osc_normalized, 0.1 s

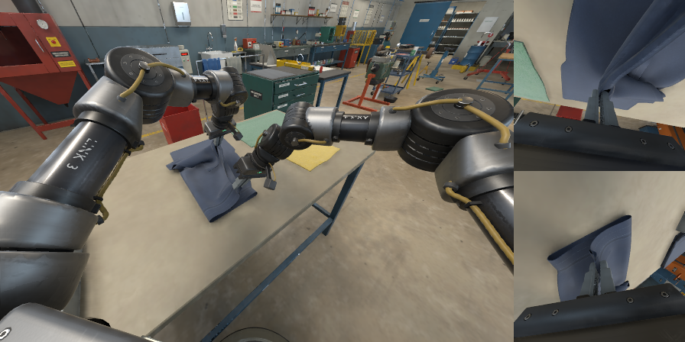R 515 163 893, -6 57 -82, -70 56 44, 6. L 722 313 919, 29 37 -88, -78 62 0, 5. Base. Head 12 40. Camera 133 18 1293, 75 16 -64, 21 -98 0

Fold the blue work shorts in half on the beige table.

[0.018, -0.013, -0.033, 0.005, 0.019, 0.006, 0.89, 0.026, -0.021, -0.049, -0.003, 0.015, -0.002, 0.89, 0.000, 0.000, 0.000, 0.000, 0.000]
